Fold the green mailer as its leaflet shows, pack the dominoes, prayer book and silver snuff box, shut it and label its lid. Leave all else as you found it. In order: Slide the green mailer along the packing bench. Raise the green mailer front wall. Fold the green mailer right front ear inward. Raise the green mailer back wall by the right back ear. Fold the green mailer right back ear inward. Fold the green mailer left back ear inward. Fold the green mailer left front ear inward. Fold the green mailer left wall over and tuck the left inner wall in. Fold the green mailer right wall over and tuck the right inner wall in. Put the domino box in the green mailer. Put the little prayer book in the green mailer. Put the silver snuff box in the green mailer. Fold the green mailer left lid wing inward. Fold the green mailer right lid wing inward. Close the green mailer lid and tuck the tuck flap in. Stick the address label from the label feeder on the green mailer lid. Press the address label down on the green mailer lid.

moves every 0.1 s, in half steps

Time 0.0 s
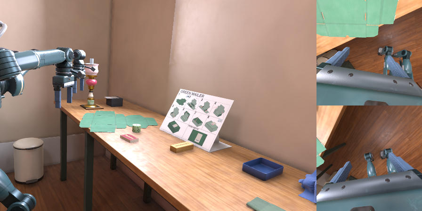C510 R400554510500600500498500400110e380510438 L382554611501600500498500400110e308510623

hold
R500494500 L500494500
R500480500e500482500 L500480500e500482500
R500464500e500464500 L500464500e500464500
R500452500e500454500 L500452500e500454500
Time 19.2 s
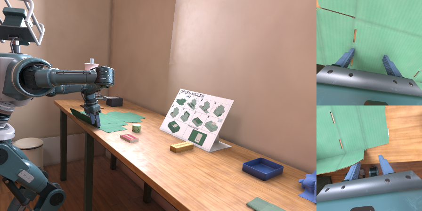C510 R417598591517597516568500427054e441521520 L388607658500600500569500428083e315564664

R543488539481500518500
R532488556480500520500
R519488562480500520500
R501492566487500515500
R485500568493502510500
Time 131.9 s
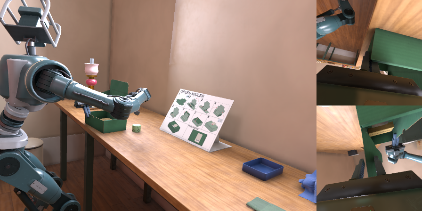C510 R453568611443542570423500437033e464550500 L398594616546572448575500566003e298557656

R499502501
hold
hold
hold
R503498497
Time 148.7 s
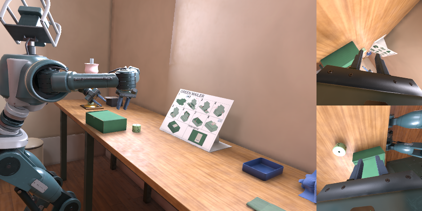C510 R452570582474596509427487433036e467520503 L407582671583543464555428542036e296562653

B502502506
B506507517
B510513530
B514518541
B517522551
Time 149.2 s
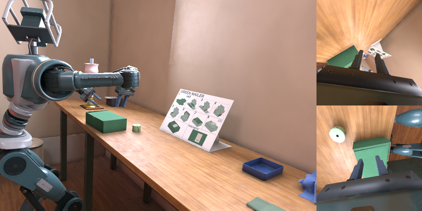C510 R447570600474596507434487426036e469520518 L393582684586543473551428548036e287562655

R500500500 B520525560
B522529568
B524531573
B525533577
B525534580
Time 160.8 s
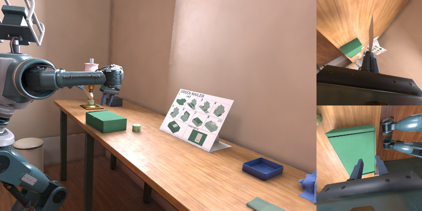C510 R428570594474596507433487427036e450520516 L367561691585543470552428546000e268553656

B500480456
B500486470
B500494487
hold
hold
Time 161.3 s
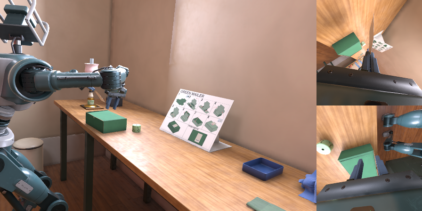C510 R437570580474596509426487434036e451520500 L386560682582543462556428541000e284553656

hold
hold
hold
hold
R504500507500500500464 L512500480
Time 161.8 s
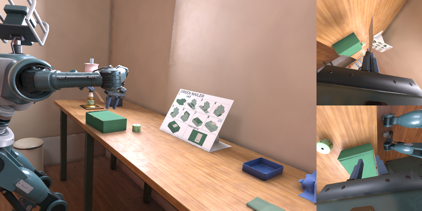C510 R437570580474596509426487434036e451520500 L385561682582543462556428541000e284553656

R508502514 L525500459500498500500
R510502519 L540500435
R511502517 L549498419500498500500
R511500517 L555500407500498500500
R511502517 L555500407500496500500
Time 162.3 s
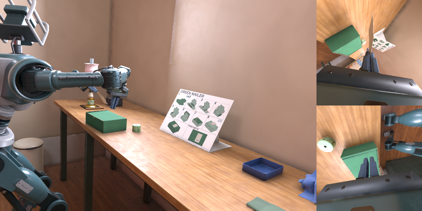C510 R440570584474596509426486434001e451520505 L396560665583543464556428542000e284555655

R510502519 L555498407
R511502520 L555496407500498500500
R512500519 L555498410500496500500e537506503
R510500519 L555498410e545504503
R510500519 L554498409499498499500e554508501
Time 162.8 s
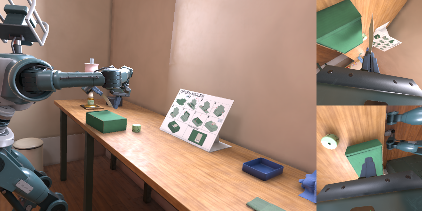C510 R443570589474596509426487434000e450521510 L411560640584543466554428543000e293557656

R511502517 L554500409500498500500
R511502517 L555500407500496500500
R511502517501498501500 L553498414
R510502519 L543498430
R510502516500500500500 L530498448500498500500
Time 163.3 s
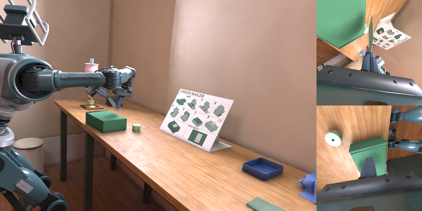C510 R446571594474596509427486433000e449521515 L425560618584543468553428545000e311561654

R506500511 L516500473
L506500492
hold
hold
hold
hold
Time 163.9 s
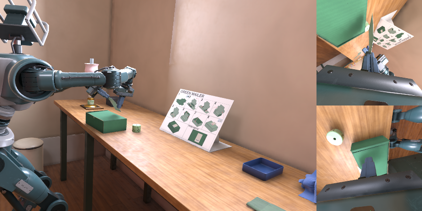C510 R446571595474596509427486433000e449521517 L428560614585543469553428545000e314562653

L499500501
L497500503
hold
hold
hold
L493510496
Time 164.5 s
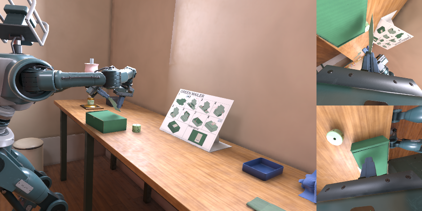C510 R446571595474596509427486433000e449521516 L427560614585543469553428545000e314562653

L483524488
L473540481
L468548478
L468552478e463520494
R497502503 L471548478e466518494
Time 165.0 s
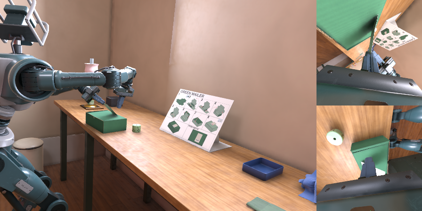C510 R446571595474596509427486433000e449521516 L421570610585543469553428545000e306567652

R484510513 L475544480e470520490
R470520526 L479542481e475518488
R451532545 L485538487
R440540556 L489534491
R437542556 L493524496
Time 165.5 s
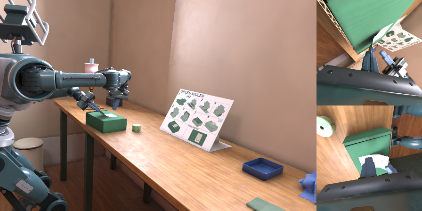C510 R437577604474596509427486433000e447524524 L416581606585543469553428545000e300571649

R444540549 L496516499
R463540533 L499508499
R483542517
R494534506 L499500499
R499524501
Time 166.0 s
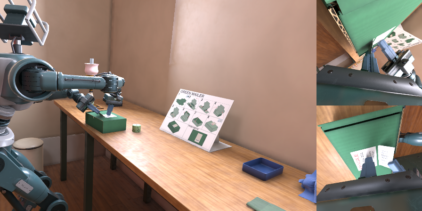C510 R428587612474596509427486434000e443529532 L415583605585543469553428545000e299572648

R500510500
R500510500
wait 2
R503510503
R506508506
R513508510
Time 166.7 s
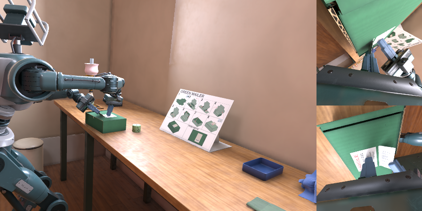C510 R429588612474596509427486433000e443529532 L415583606585543469553428544000e299572648

R520506517
R525506520
R528508520
R527508519
R522508514
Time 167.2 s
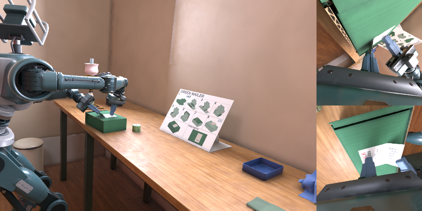C510 R432587616473596509427486433000e441530537 L415583606585543470552427544000e299572648

R517508512
hold
hold
hold
hold
L500500500500500500500
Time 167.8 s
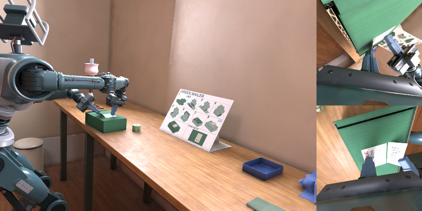C510 R434587617473596509427486433000e440530538 L415583606585543469553428545000e299572648

hold
hold
L500500500
L501500501500500500500
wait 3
L500502500500500500514
hold
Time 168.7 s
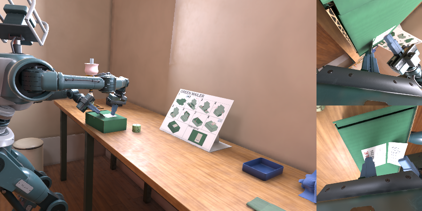C510 R434587617474596509427486433000e440530538 L416583606585543470552427544000e300573648

hold
hold
L500498500
L496496499499500501500
L492492494496502501500
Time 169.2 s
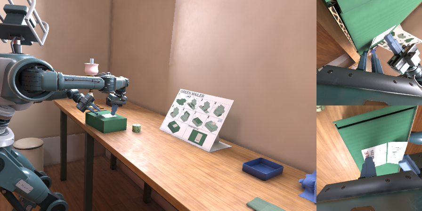C510 R434587617474596509427486433000e440530538 L415583605585543470552427544014e299573648

L489492491
L487492490500500500500
L486492489506500500500
L489492489513504502500
L499494490524506502500
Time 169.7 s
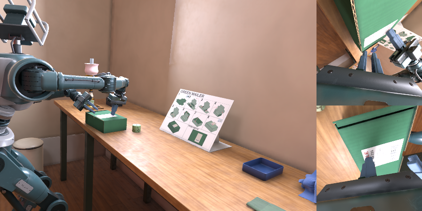C510 R434587617474596509427486433000e440530538 L412580602584544470553426541014e298572648

L510498496533508502500
L516500502537510500500
L517500503538510502500
L517500503535510502500
L518500504535510502500
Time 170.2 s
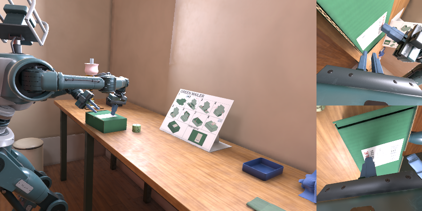C510 R434587617474596509427486433000e440530538 L415579602581554478557419512014e307569650

L523502509538510502500
L529504516534508503500e541478508
L545512532520504503500e535478505
L555520545506502503500
L546526539
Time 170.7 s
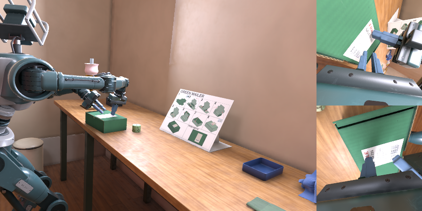C510 R434587617474596509427486433000e440530538 L423581607579560487559420490014e317564651

L527528522
L511522509
L506516506
hold
hold
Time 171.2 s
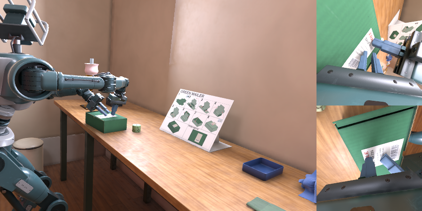C510 R434587617474596509427487433000e440530538 L428585611579560486559420490014e318565650

hold
L500508500
L494508497
L486508489
L476510481
L471510476
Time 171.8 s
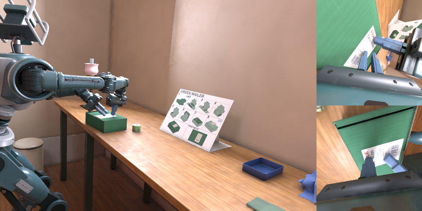C510 R434587617474596509427486433000e440530538 L425585609580559487558419489012e316567650

L471510473499500504500
L471510473
L471510473
L473510476
L478508480
